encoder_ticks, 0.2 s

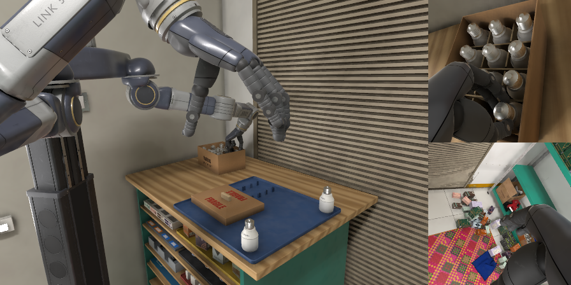R joints 67 94 -48 94 80 -98 23, 482 -344 435, 0 0 -100, 100 0 0, 96, tips 15 -12 123, 21 106 124, 4 106 125, -13 107 122, -28 104 102. L joints 36 76 90 34 -113 -79 106, 333 701 93, 14 7 -99, 97 -21 12, 19, tips 15 -30 124, 24 -64 125, 6 -64 125, -10 -43 56, -22 -42 51. Torso joints 669. Base. Camera 540 -701 510, -22 94 -25, 98 21 -4
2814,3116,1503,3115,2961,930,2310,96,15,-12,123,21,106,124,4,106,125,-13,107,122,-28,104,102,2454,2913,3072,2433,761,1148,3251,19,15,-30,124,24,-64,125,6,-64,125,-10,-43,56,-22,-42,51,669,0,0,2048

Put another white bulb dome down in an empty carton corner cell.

2814,3116,1503,3114,2961,930,2310,96,15,-12,123,21,106,124,4,106,125,-13,107,122,-28,104,102,2456,2912,3072,2432,761,1148,3251,19,15,-29,124,24,-65,125,6,-65,125,-10,-43,55,-21,-41,52,669,0,0,2048
